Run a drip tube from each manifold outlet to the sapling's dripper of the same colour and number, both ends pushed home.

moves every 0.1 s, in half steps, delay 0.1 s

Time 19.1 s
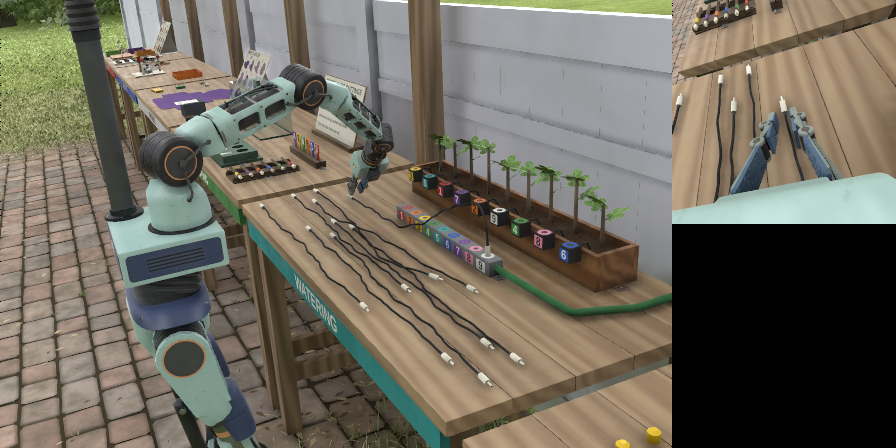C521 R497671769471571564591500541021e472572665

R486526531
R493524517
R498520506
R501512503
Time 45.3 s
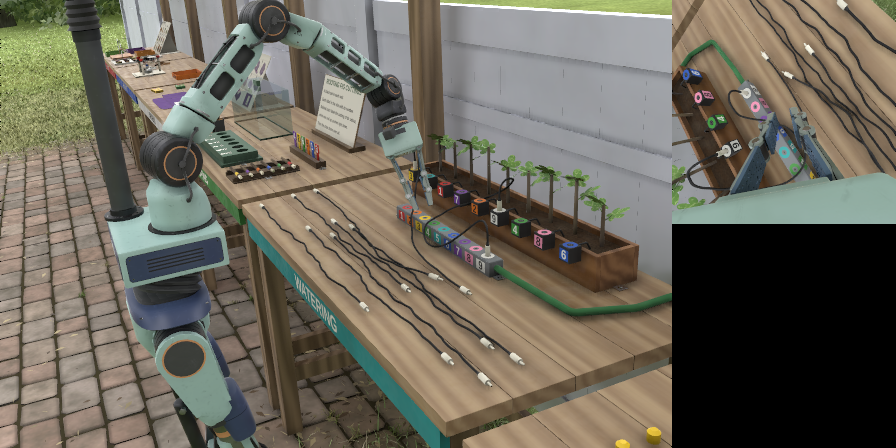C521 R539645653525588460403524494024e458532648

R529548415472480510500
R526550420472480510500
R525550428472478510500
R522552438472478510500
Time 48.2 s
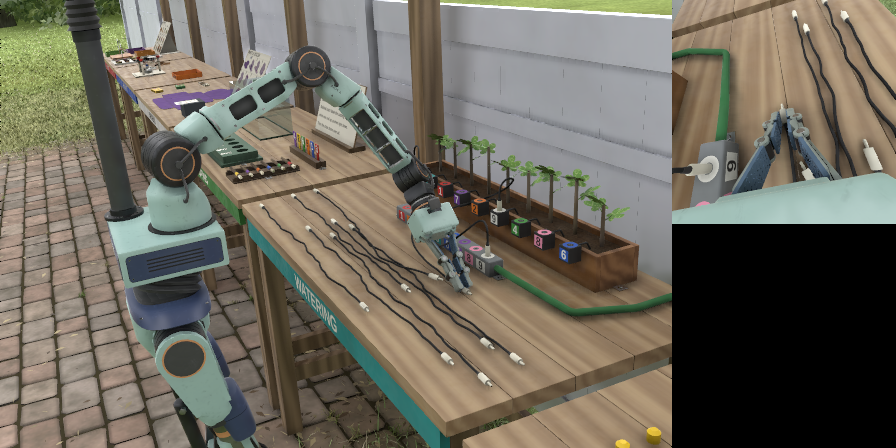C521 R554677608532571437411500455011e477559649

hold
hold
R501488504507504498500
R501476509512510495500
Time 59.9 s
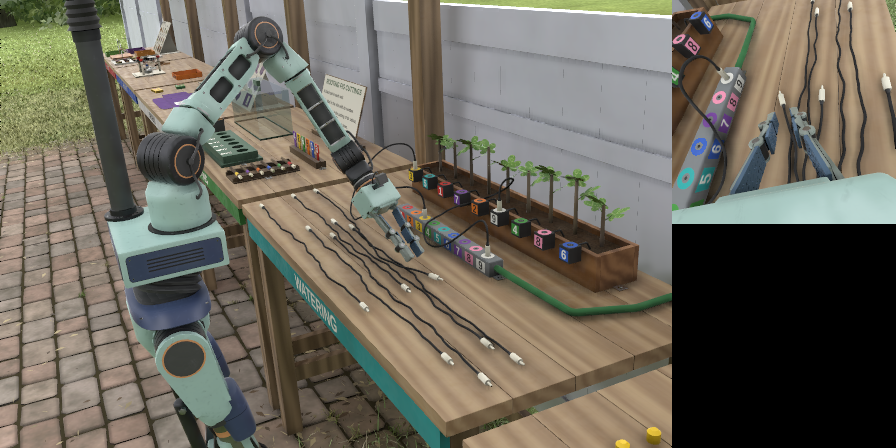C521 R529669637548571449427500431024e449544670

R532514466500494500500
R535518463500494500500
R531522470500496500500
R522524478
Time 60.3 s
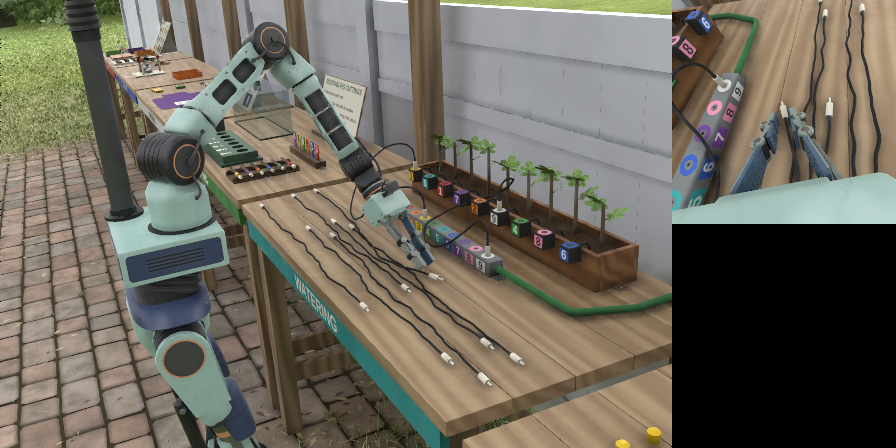C521 R536672630550571450430500429021e453548670

R512522489
R503518497
R500512500
hold
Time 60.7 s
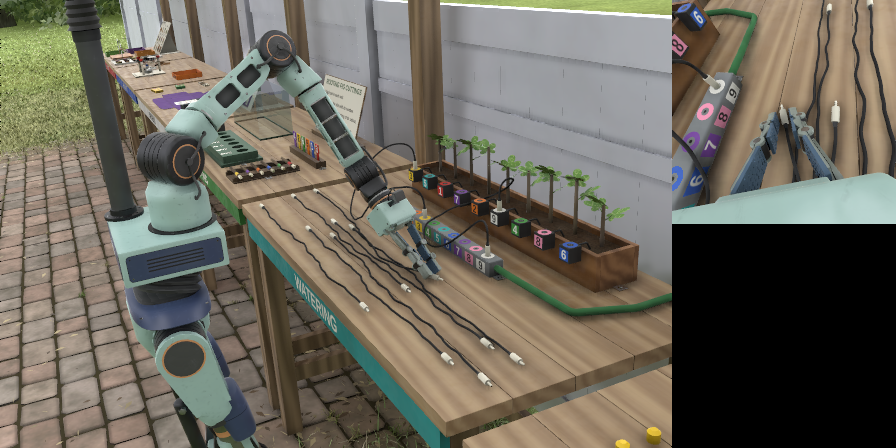C521 R538676628550571451430500429021e456553671

R500500500500498500500
R500500500500498500479
hold
hold
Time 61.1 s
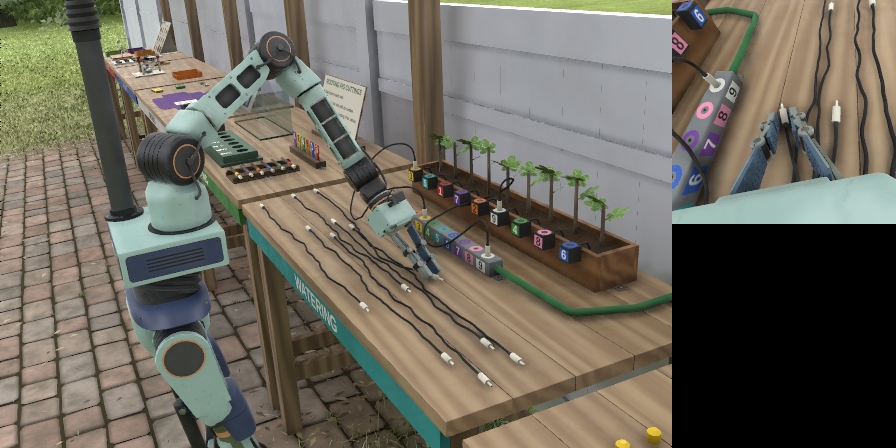C521 R538677628551571451431500428018e456553672

hold
hold
hold
hold
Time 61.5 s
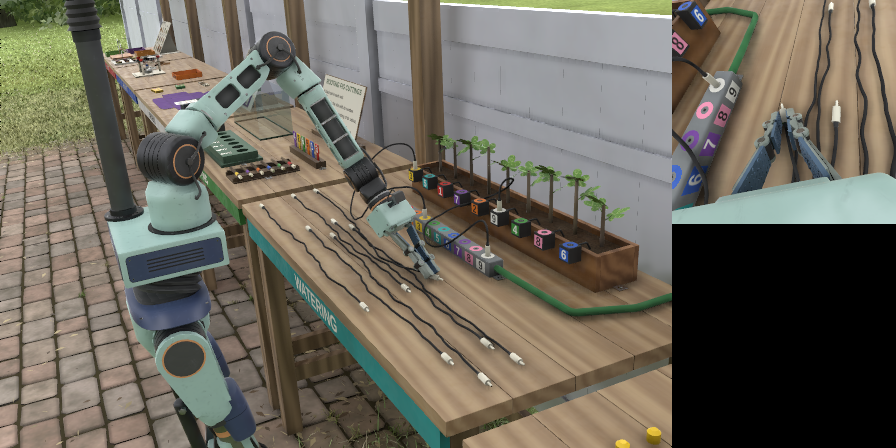C521 R538677628551571451431500428011e456554672

hold
R501488503505506497500
R504474508511512497500
R505464512520516498500
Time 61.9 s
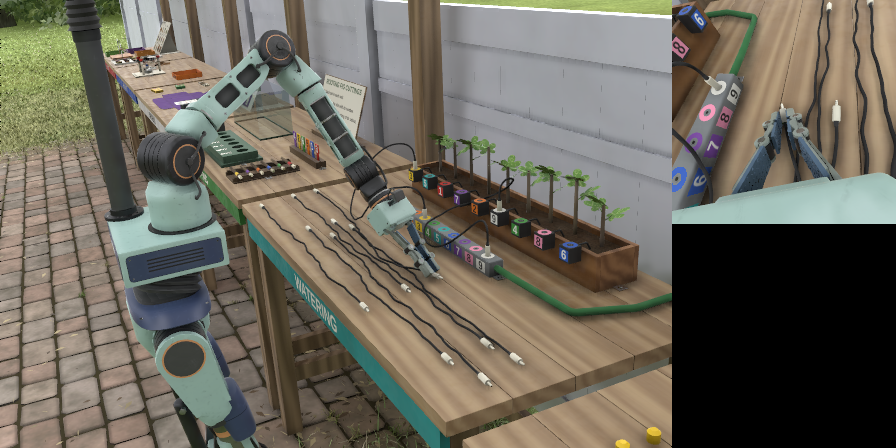C521 R538675628550572451429502430010e456553672

R505460512527522496500
R503456516529524495500
R505454518529524495500
R504452520527524496500
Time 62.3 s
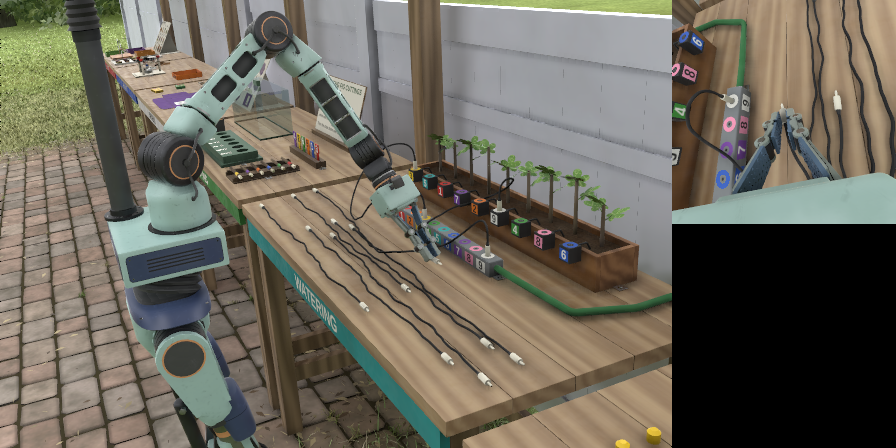C521 R539666631545579458419517444010e457541660

R503450522528526497500
R503452524528526497500
R505452525529524495500
R506452527529524495500
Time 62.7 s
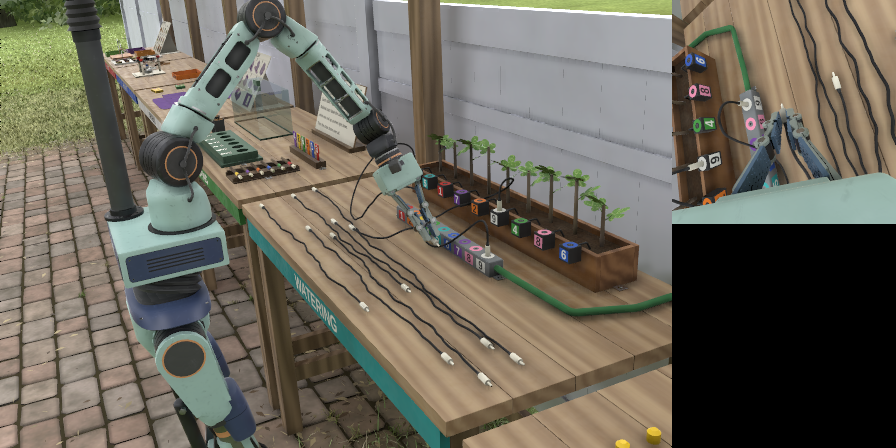C521 R540655636541585467411530466010e456530648

R507452530527526496500
R509452532527526496500
R509456532529524495500
R510458533529524495500
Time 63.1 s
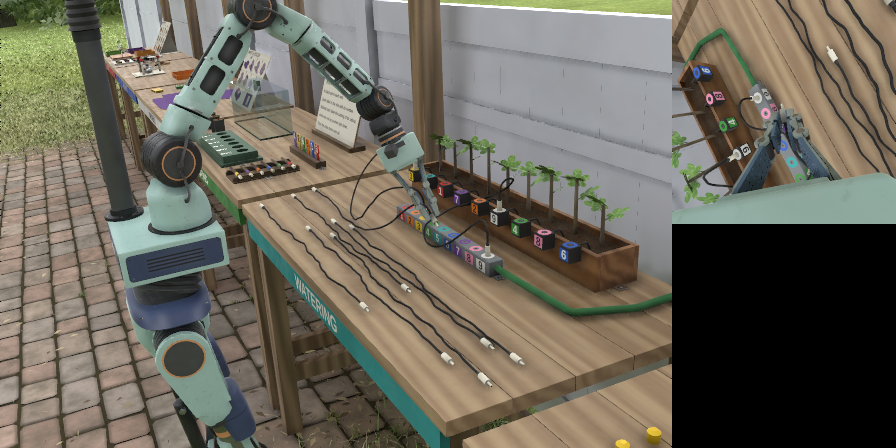C521 R542645643539589478408538490010e452524639

R514458536529524495500
R515462538529526495500
R515466538527524494500
R517470539527524496500
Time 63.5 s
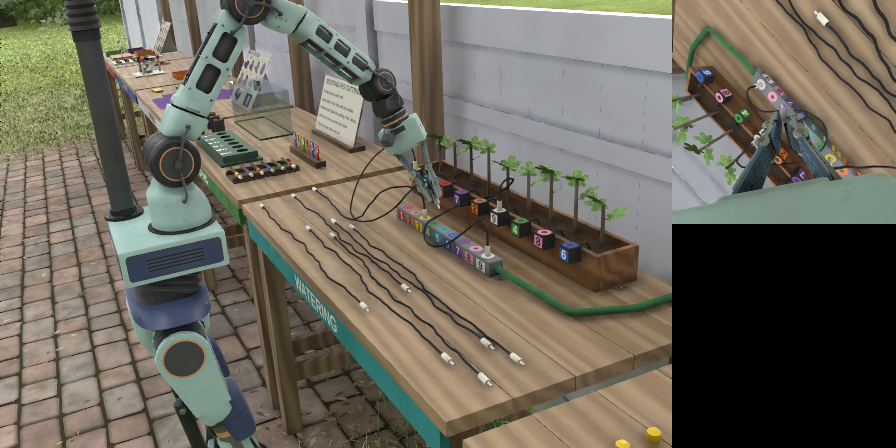C521 R545636650540591490410541516010e450520634

R519472540529524495500
R521476540529524495500
R523480539529524495500
R526484542529526495500
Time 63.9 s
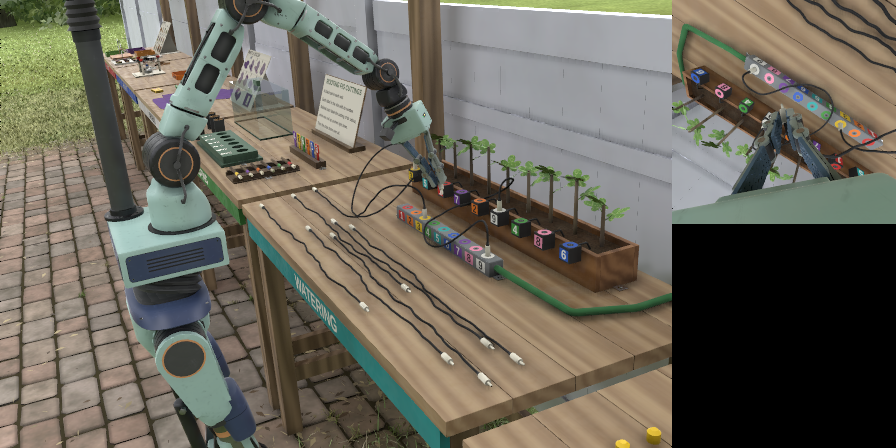C521 R548631658542591500416539538010e449519632

R525490540529526495500
R527494540527524494500
R530498539529524495500
R530504539529524495500
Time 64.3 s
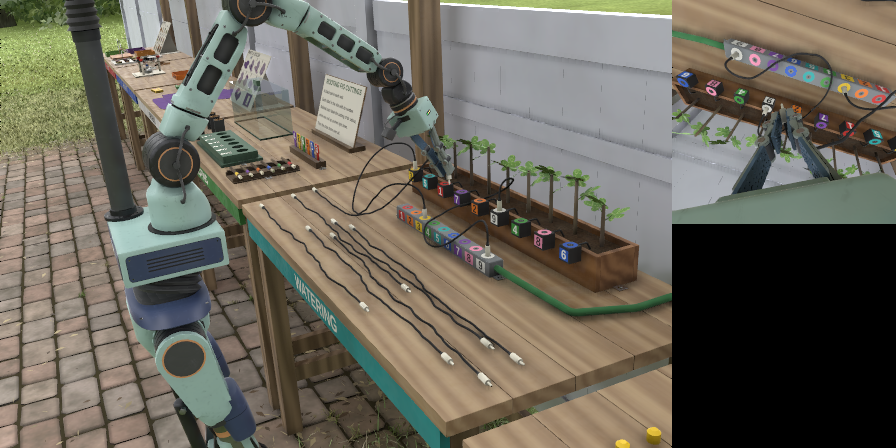C521 R554628667547588511427531561010e451521632

R533508536529524495500
R533514536527524494500
R535520534527526494500
R534526532529526495500
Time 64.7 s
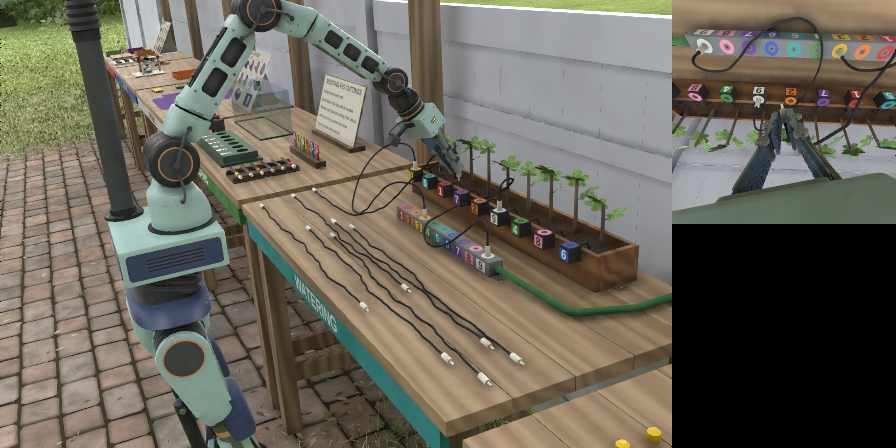C521 R562630676554582521443517580010e455524634

R537532529530524493500
R540542527523520493500
R541550528518516495500
R536546524511510499500
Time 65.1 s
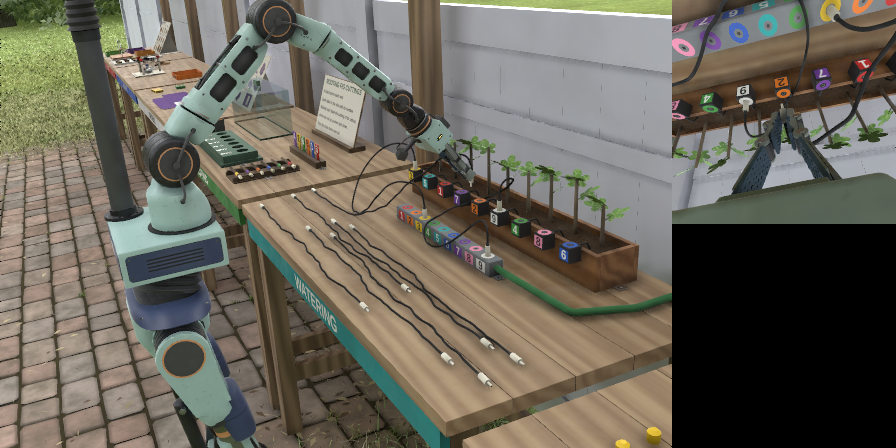C521 R570638682561575526458503591010e462531637

R527536515
R515518507
hold
hold
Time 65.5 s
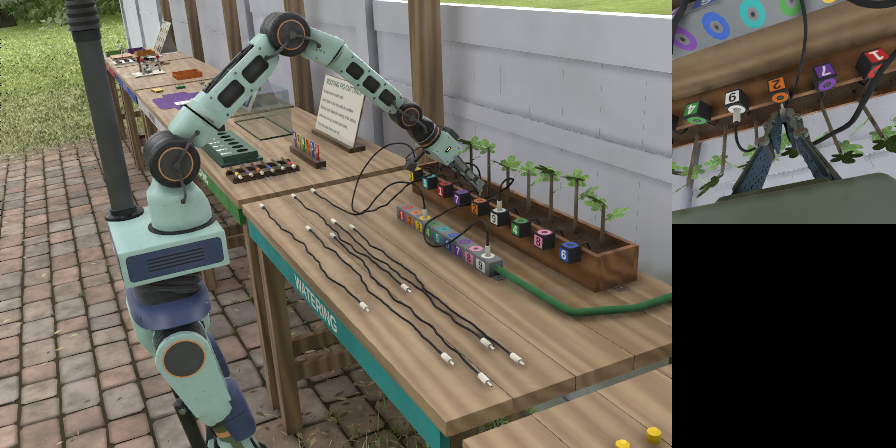C521 R575645685562574526461500592010e468538640

hold
hold
hold
hold
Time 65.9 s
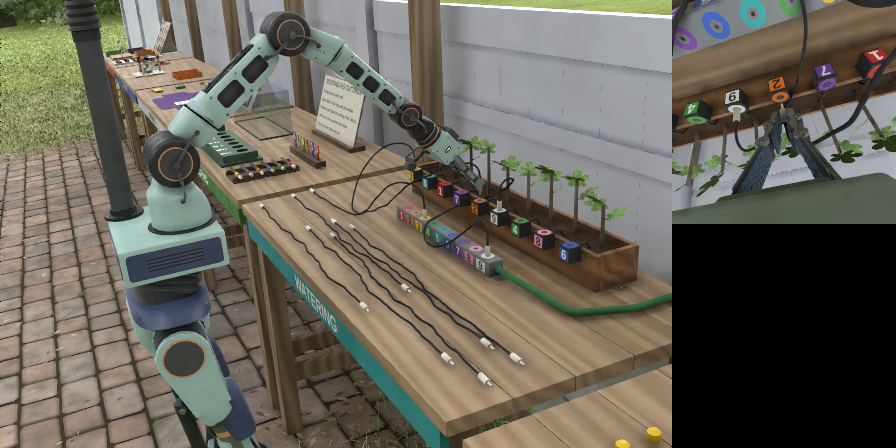C521 R575645685562574527461500592010e468538640

hold
hold
hold
hold
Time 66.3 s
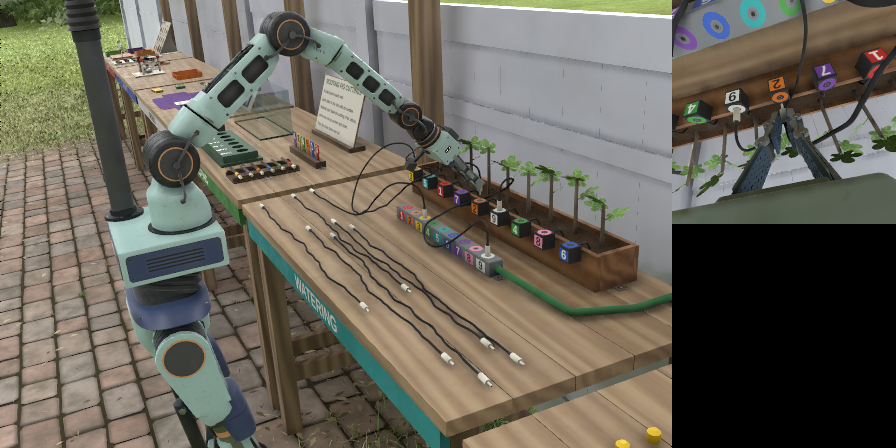C521 R575645685562574527461500592010e468538640

hold
hold
hold
R500510500503500499500
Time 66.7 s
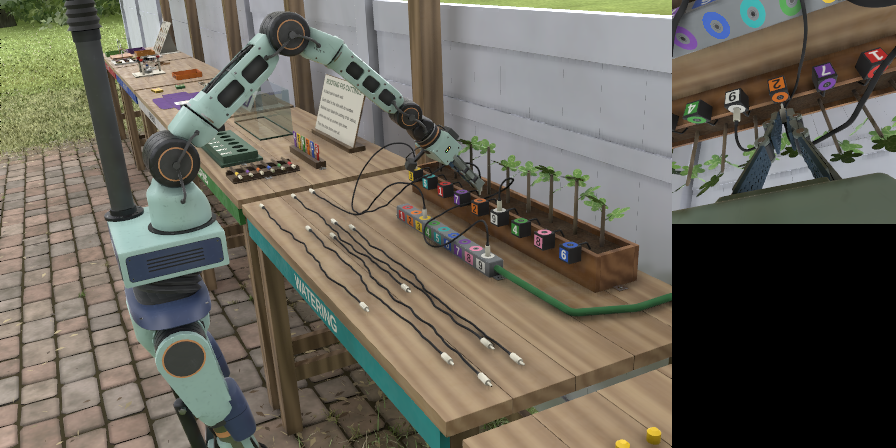C521 R575645685562574527461500592010e468538640

R500520500
R501522498
R500518500
R497518501
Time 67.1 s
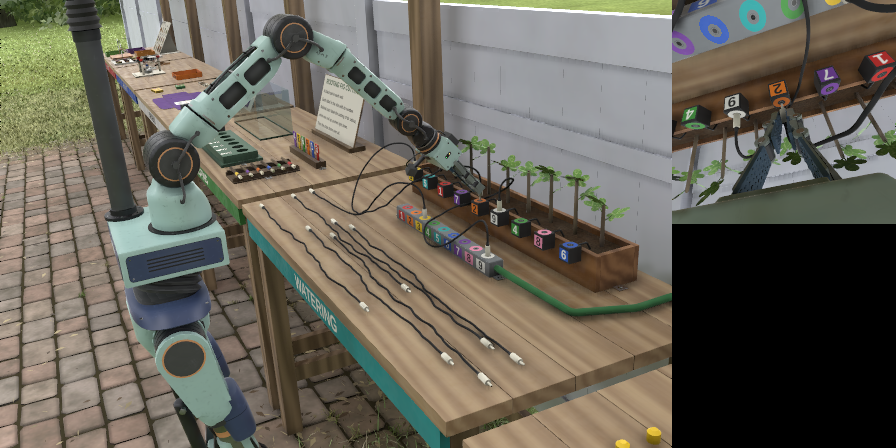C521 R575648685562573527461499592010e470540639

R498518499499500502500
R496522499499500504500
R494526498498500506500
R494530498498500508500
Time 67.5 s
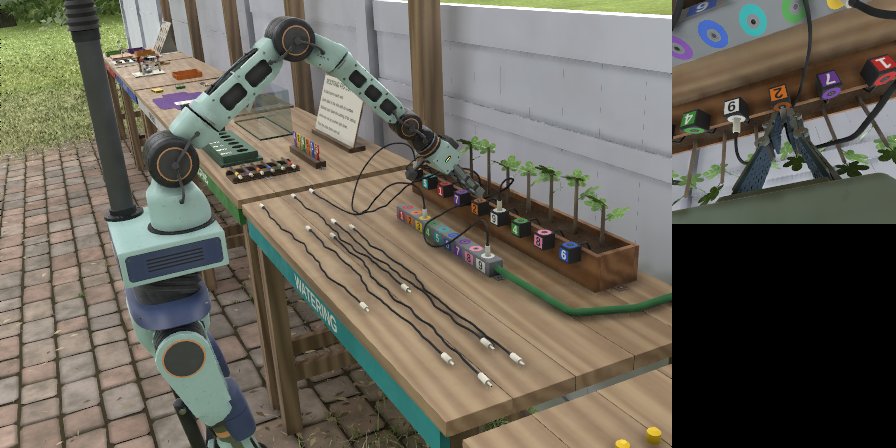C521 R575650685562573527461499592010e471541639

R492536498
R492542498497500510500
R490550497496500511500
R490550497494500513500
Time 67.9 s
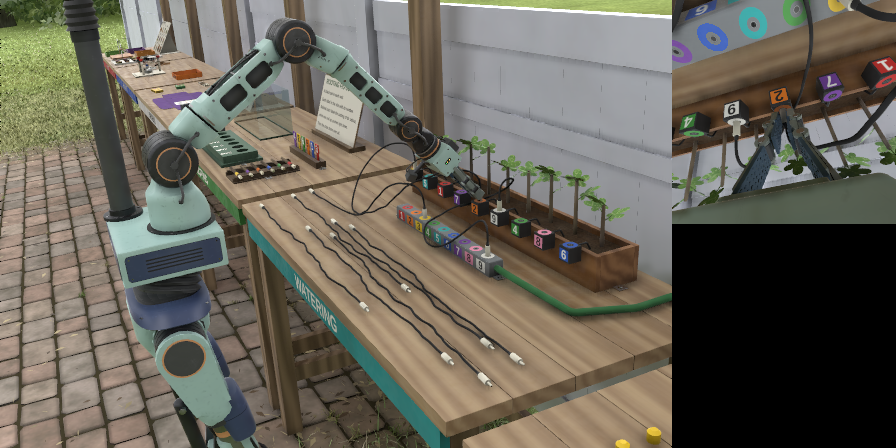C521 R575651685562573528461499592011e472542639

R489556496493500515500
R489564496493498517500
R487570496494498517500
R487572496
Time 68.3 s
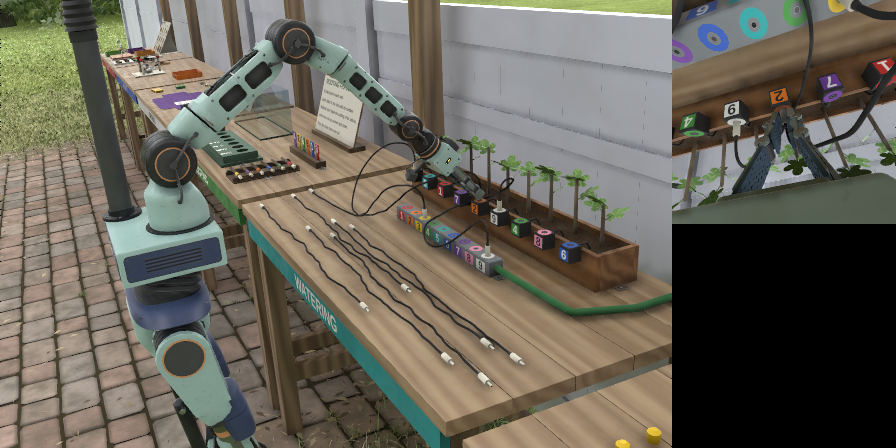C521 R575652685562574527460499592011e472543640

R489564496
R494532498496500507500
R500504500500500500500
R502498501501500498500
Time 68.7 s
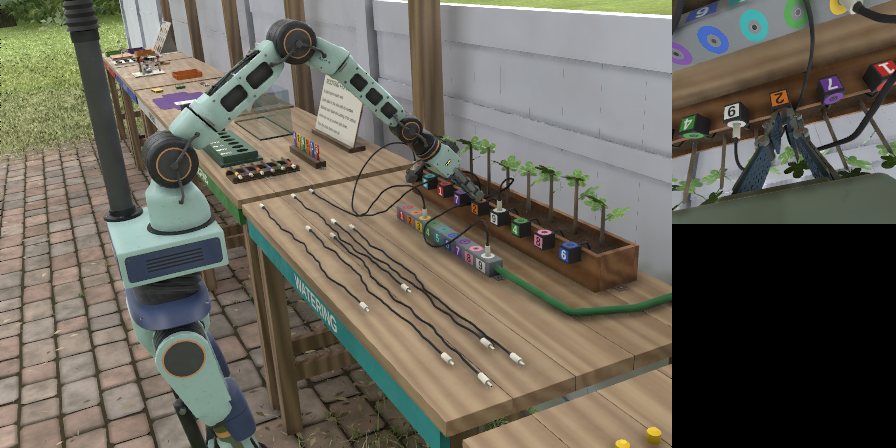C521 R575653685562574527460499592010e472543640

R502496501
hold
hold
R502496501500500500513
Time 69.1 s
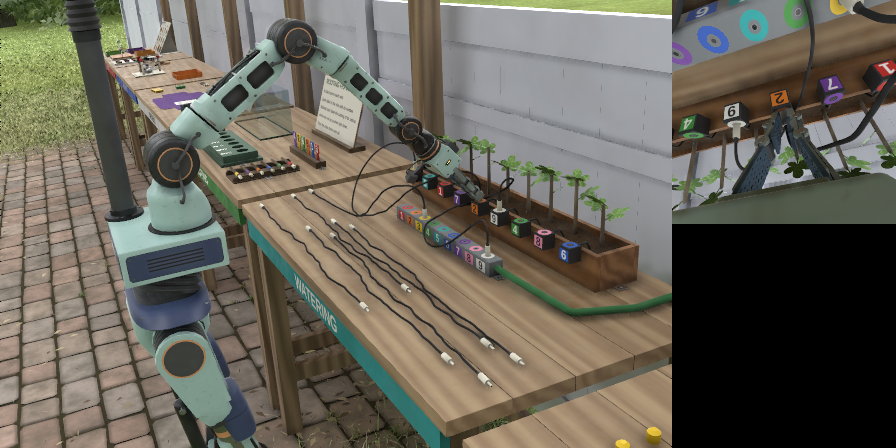C521 R575652685562574527460499592010e471542639

hold
hold
hold
R492494498
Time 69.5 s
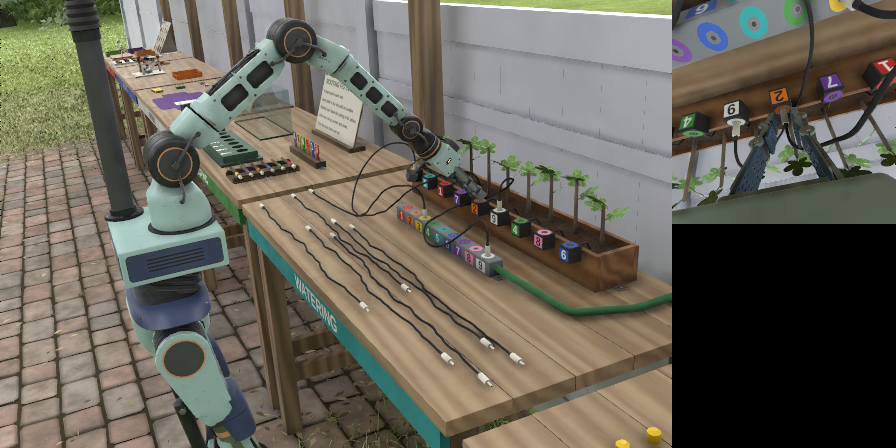C521 R575652685562574527460499592024e471542639

R480478491
R464460486502502501500
R450448486503504503500
R444448492505508512500
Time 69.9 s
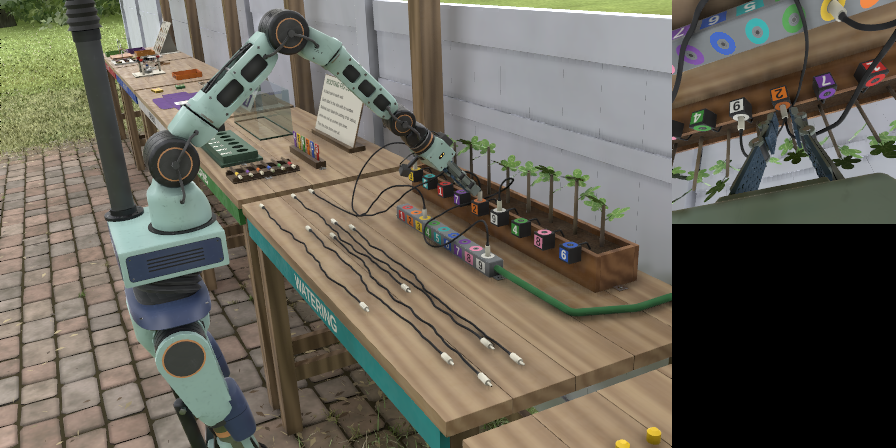C521 R570646683562573528461498592024e468537638

R445454501506514521500
R446460512509520526500
R442466517510522528500
R440470525511522531500
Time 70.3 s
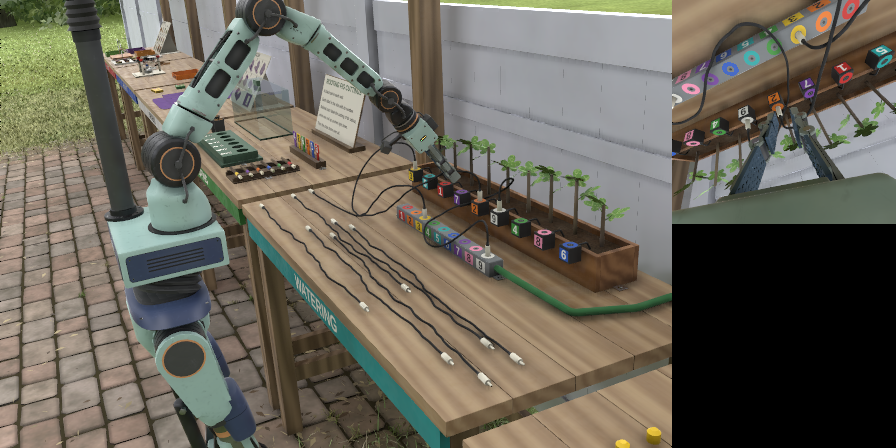C521 R559637684555579526471490595024e457527638

R440474531511522531500
R437480539510522528500
R435484546510522528500
R433488552510522528500
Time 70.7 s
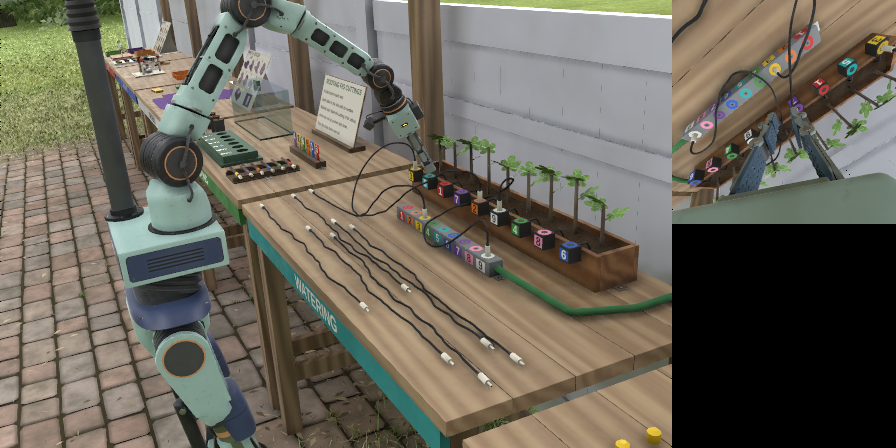C521 R544631691539588525493476597024e449523642

R432492556510522528500
R432498562510520526500
R431502566510520526500
R427506571510522528500
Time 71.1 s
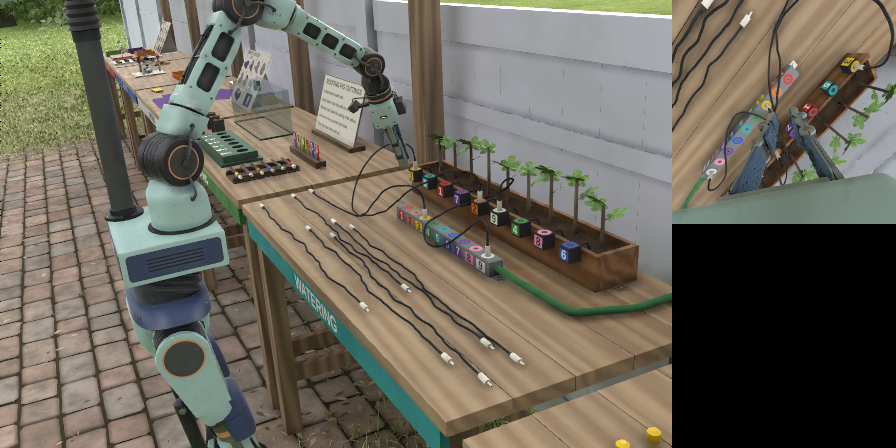C521 R529629704525593527514469594024e444522647

R427510575512522529500
R428514580512520527500
R431518579510520526500
R431520579510520526500
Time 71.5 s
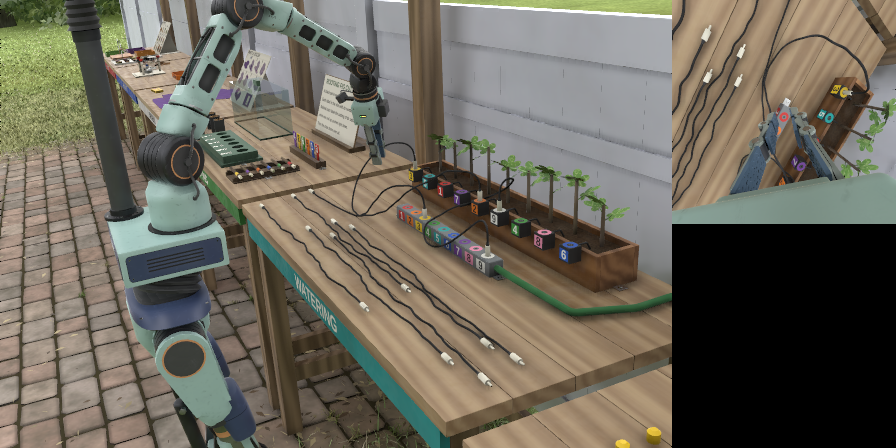C521 R513631720510594531535467587024e443524652

R434522580511520525500
R436526580511518525500
R436528580511518525500
R439532579511520525500
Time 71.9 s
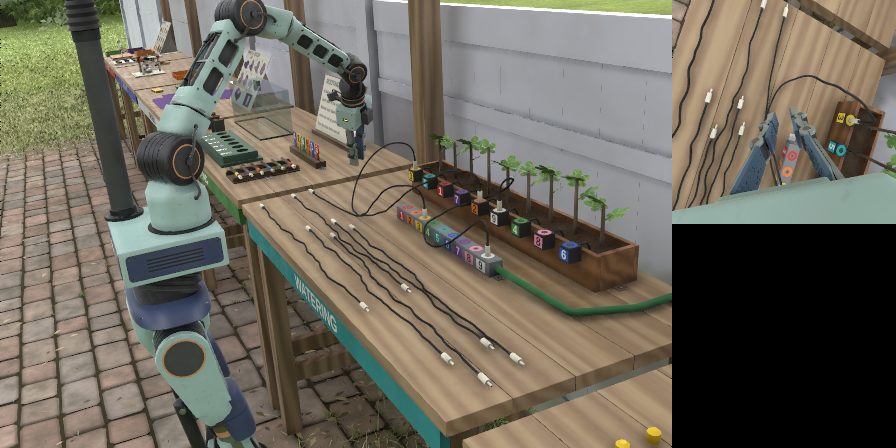C521 R500636736499593537552469580024e443529659

R438534581511520525500
R441536578511520525500
R443540578511520525500
R446544577510520526500
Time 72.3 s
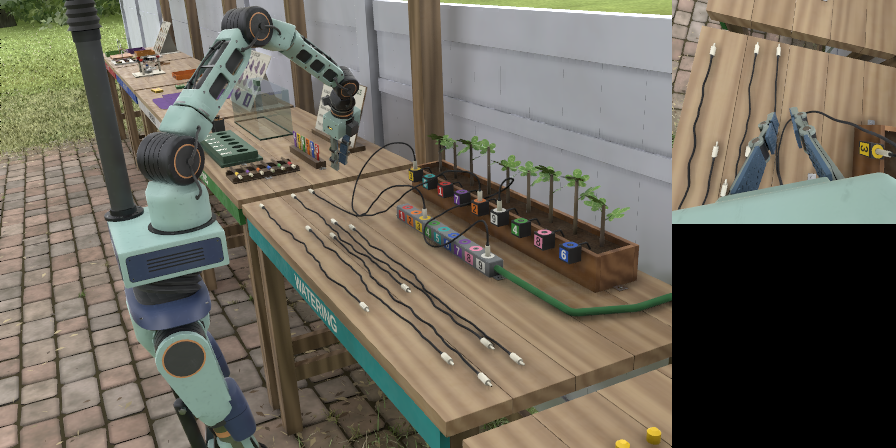C521 R485644755487588546570476567024e445536666

R448548578512520527500e514550536
R454550571512522527500
R458550566512522527500
R464552560512522527500
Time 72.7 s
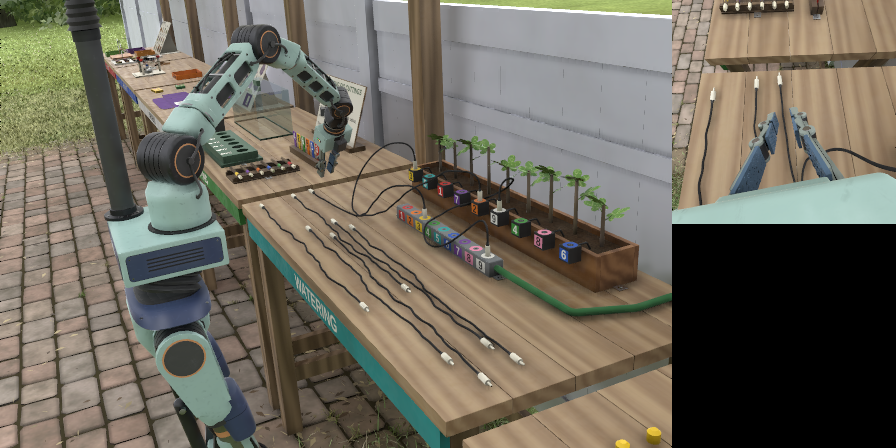C521 R476653770478582554582486555024e447547674

R468556553512522527500
R476552541510518520500
R487542527507510511500
R494528517
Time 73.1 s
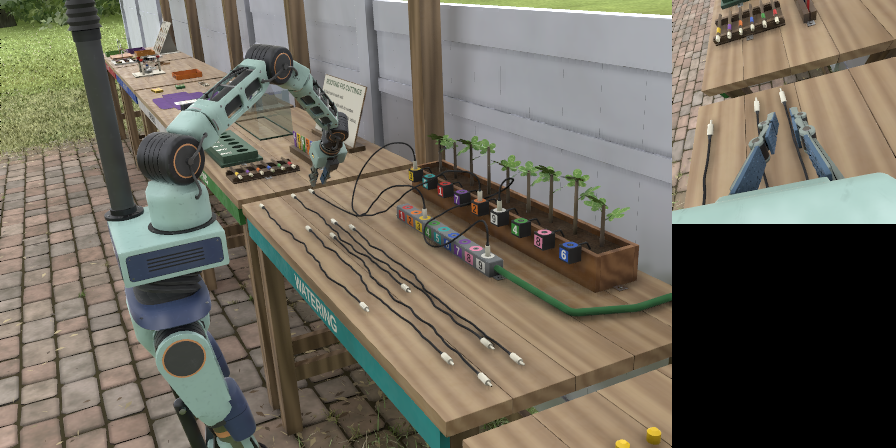C521 R468666782472572564591499541024e453559678

R498514508502502501500
hold
hold
hold
